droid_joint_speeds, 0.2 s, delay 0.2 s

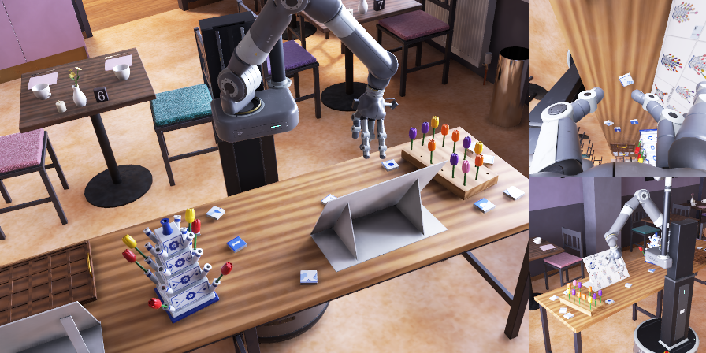R joints -48 30 27 116 -38 64 69, 212 379 228, -1 -27 -96, 100 5 -2, 47, tips 0 -36 176, 30 125 157, 0 34 179, -30 125 157. Torso joints 816. Base. Camera 1730 -144 1296, -79 9 -60, 19 98 -10

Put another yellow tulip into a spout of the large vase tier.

[-0.30, 0.25, 0.07, -0.39, -0.22, -0.05, -0.20, 0.69, 0.000, 0.000, 0.000, 0.000, 0.000, 0.000, 0.000, 0.000, 0.000, 0.000, 0.000, 0.000, 0.000, 0.000, 0.000, 0.00]
